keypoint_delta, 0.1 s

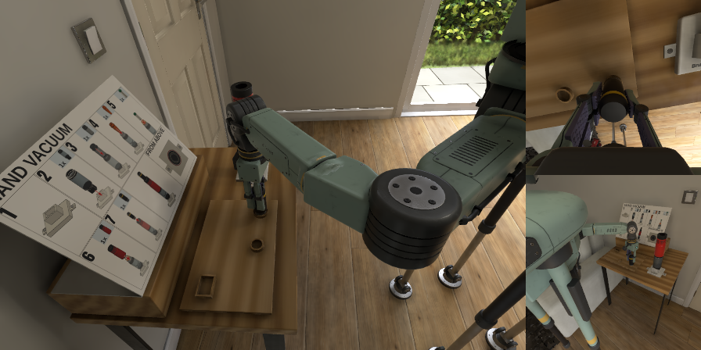R -55 543 517, 1 100 0, 29 0 96, 36. Base. Camera 618, -5 67 74, 100 8 0

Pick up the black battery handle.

R500495500503500510497500490
